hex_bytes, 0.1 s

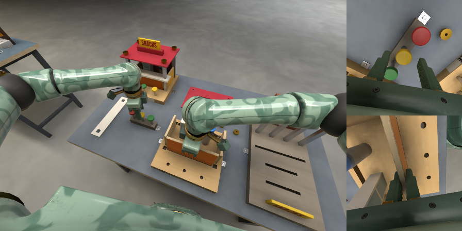R 66 464 196, 0 100 0, -36 0 -93, 8. L -152 488 382, 0 100 0, -2 0 100, 53. Base. Camera 584, 0 80 60, 100 0 0

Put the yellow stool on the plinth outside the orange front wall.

7FF7FD80B800800800FF780180781A800800800854800800800
